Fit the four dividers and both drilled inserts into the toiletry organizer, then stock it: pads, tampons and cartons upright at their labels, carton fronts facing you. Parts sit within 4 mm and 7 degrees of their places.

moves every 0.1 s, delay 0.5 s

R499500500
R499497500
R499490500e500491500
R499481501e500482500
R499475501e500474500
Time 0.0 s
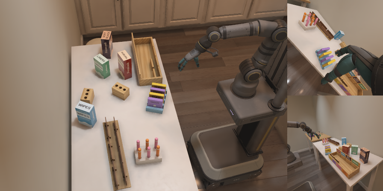C549 R563773537500600499403500474081t513490603i518589604m503590605e665721547

R499476501e500473500
R499483500e500480500
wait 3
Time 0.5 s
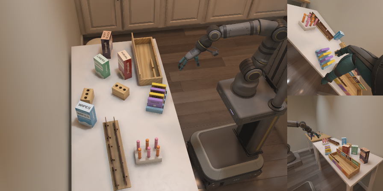C549 R563769537500600500403500474081t513490603i518589604m503590605e665717547

hold
R497499493t500505501i500495501m500494500
R495499483t500511501i500489501m500489500
R491505467500499500500t500511501i500487501m500488500
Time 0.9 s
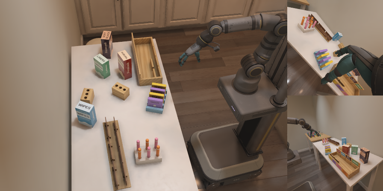C549 R563764537500600499403500474081t513490603i518589604m503590605e665712547

R488513453t500512500i500489500m500488500
R485521443500498500500t500511500i500489500m500488500
R484526438500498500500t500512500i500489500m500488500
R484529436t500512500i500489500m500488500
R484530436499498500500t500511500i500488500m500488500
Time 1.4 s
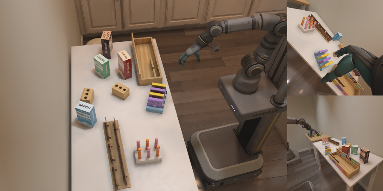C549 R562764534500600500403500474072t513497605i518581606m503582605e664711546

R484530436499498501500t500510500i500494500m500492500
R484530436499498501500t500505500i500494500m500495500
R484531436499498501500t500503500m500497500
R484531437499498500500t500502499i500496499
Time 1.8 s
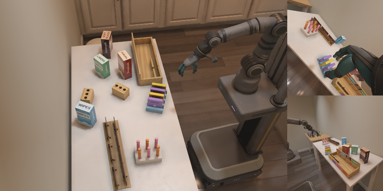C549 R558770516501600500404501473045t513510605i518567606m503568605e655710544

R485531439499498500500t501512497i500491498m500495499
R485531442499498500500t500502499i500498499m500499499
R487529450t501508498i500495499m500497499
R489527459t499496501i500504501m500501500
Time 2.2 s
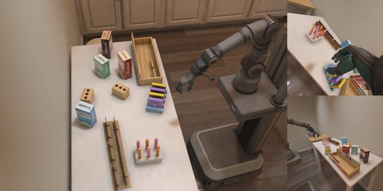C549 R553780495500600500404501471025t513520605i518558606m503558605e641710540

R492522472500499501500m500501501
R495518482
R497511491t500498501
hold
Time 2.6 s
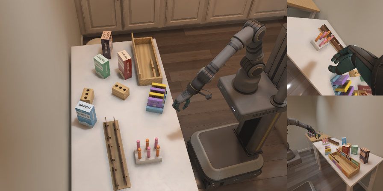C549 R548791475501600500405501469014t513526603i518552604m504554605e625715533

hold
hold
hold
hold
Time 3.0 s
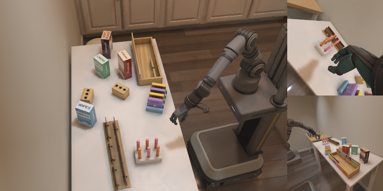C549 R546798465500600500405500468019t513524604i518555605m503555605e619719527

hold
R499499502
hold
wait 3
B503501499
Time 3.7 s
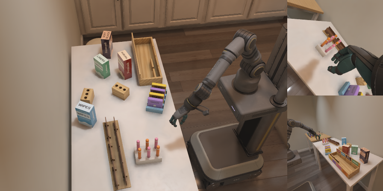C549 R546799465500600500405500468020t513523605i518555605m503555605e619719527

B511503497
B523505494
B536508492
B547511489
B556513486
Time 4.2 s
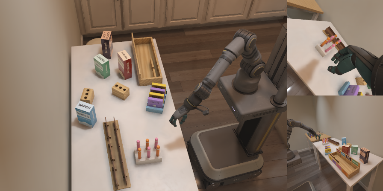C549 R545799465500600500405500468020t513523605i518555605m503555605e619719527

B563514484
B567514483
B569515483
B567515484
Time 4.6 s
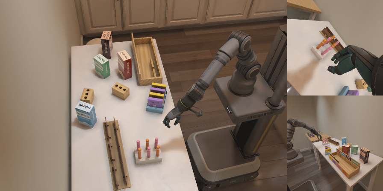C549 R532799462500600500405500470020t513523605i518555605m503555605e607719522

B564514485
B557513486
B548511488
B537509490
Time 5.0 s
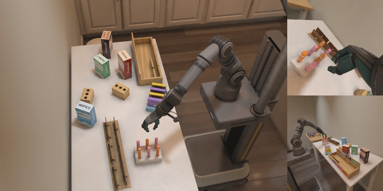C549 R504799455500600500403500474020t513523605i518555605m503555605e582719512

B525505493
B513503497
hold
hold
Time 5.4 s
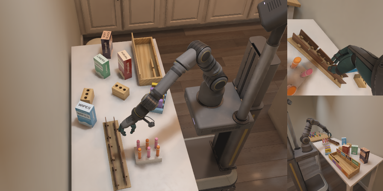C549 R479799450500600500402500478020t513523605i518555605m503555605e560719504

hold
hold
hold
hold
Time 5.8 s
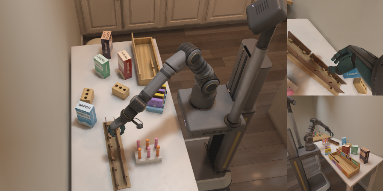C549 R472799449500600500402500479020t513523605i518555605m503555605e553719502

R500509501
R500519500
R500530500
R501534499
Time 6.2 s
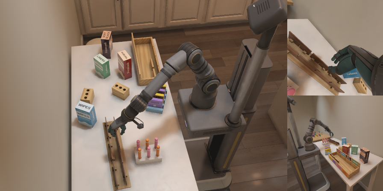C549 R472799449500600500402500479020t513523605i518555605m503555605e553719502

R501533499
R501530499
R501524499
R500517500
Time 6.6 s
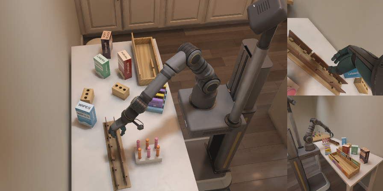C549 R472804449500600500402500479020t513523605i518555605m503555605e552720501

R500510501
hold
R500501501
hold
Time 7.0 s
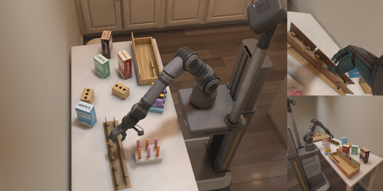C549 R473814449500600500402500479020t513523605i518555605m503555605e549723497

hold
R499508500
R499516500
R499522500
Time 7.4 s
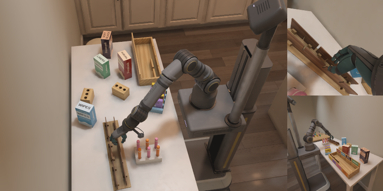C549 R473816449500600500402500479020t513523605i518555605m503555605e549724496

R500522501
R500520501
R500517501
R500512501
R500508501
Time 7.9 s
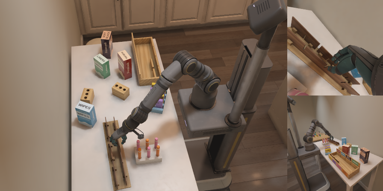C549 R473820449500600500402500479020t513523605i518555605m503555605e548725494

hold
hold
hold
hold
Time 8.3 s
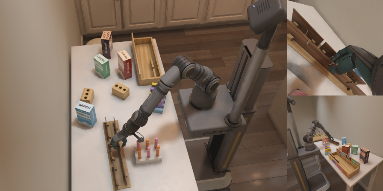C549 R473826449500600500402500479020t513523605i518555605m503555605e547728490

Rt500505500i500495500m500495500
hold
Rt500505500i500495500m500494500
Rt500505500i500495500m500494500
Rt500505500i500495500m500494500
Rt500505500i500494500m500494500
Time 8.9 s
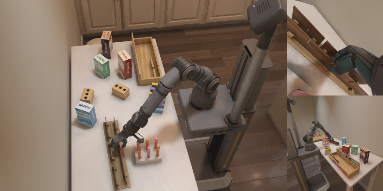C549 R473827449500600500402500479019t513523605i518555605m503555605e547728489

Rt500505500i500494500m500495500
Rt500506498i500495498m500497498
Rt502518492i499489494m500494496
Rt504529484i498482490m501490494
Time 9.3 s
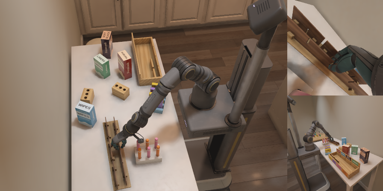C549 R473827449500600500402500479006t513529605i518549606m503548606e547728489

Rt504532481i498480488m501489493
Rt504531482m501488493
hold
hold
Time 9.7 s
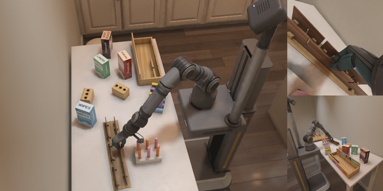C549 R473827449500600500402500479000t513532605i518544606m503545606e547728489

R500497501
R500493501
R500488501
R500484501
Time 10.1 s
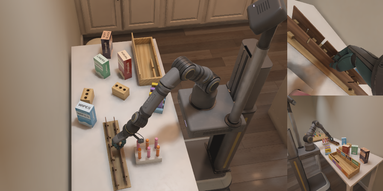C549 R473828449500600500402500479000t513534604i518544605m503544605e547728489

R499482501
R500482501
R499486501
hold
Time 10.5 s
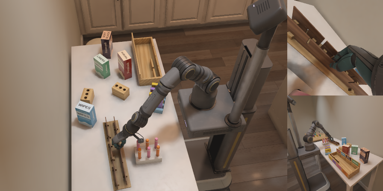C549 R473827449500600500402500479000t512534604i518544605m502544605e547728490

hold
hold
hold
Rt506530483
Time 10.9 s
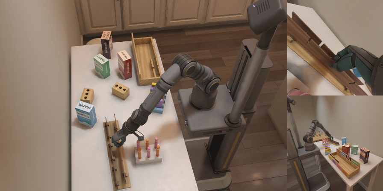C549 R473821449500600500402500479000t513534604i518544605m502544605e548725493

hold
hold
hold
hold
hold
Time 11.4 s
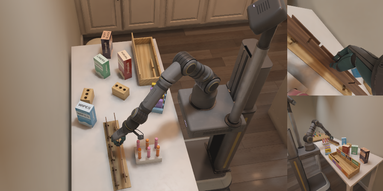C549 R473820449500600500402500479000t513534604i517544605m502544605e548725494

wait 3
R500486502
R500470504
R501452510
R503442518
R506439528
R508441538
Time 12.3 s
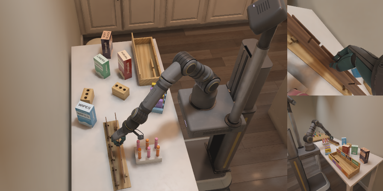C549 R473819449500600500402500479000t513534604i518544605m502544605e548725494

R511449549
R512457556500500500500
R513467563
R514474566501500501500
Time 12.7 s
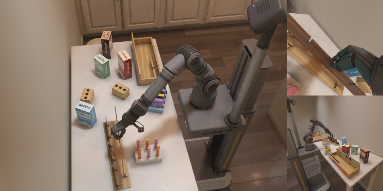C549 R473803453500600500402500479000t513534604i518544605m502544605e554718503

R514481569
R515486570
R515490571
R515493571
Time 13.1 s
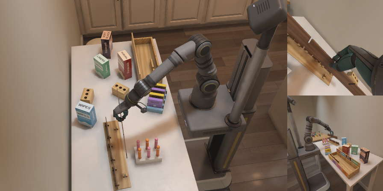C549 R477788470500600499402499479000t513534604i518544605m502544605e567712511

R515495571
R515496571
R515497571501500500500
R515498571
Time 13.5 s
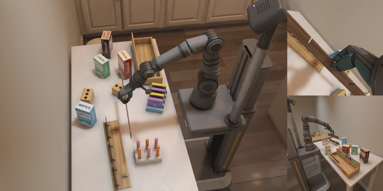C549 R482782492499600500402499479000t513534604i518544605m502544605e580710514

R515500571
R515501571
R515501571
R515501571
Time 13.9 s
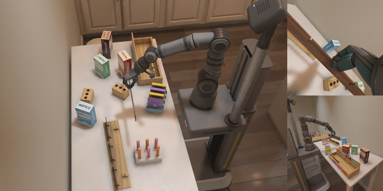C549 R487781515498600500402498479000t513534604i518544605m502544605e586710515

R516501571
R515502571
R515503571501501500500
R515504571
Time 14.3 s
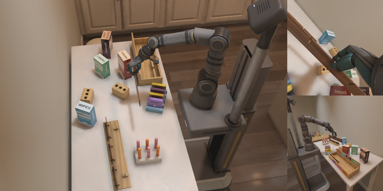C549 R492781538498600500402498479000t513534604i518544605m502544605e586710517

R515506571
R516509570500500500500
R515513570
R515516568
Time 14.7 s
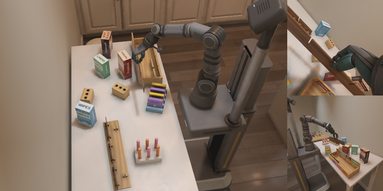C549 R497781561498600500402498479000t513534604i518544605m502544605e579710521

R514523566
R513529562
R512538555
R510544546
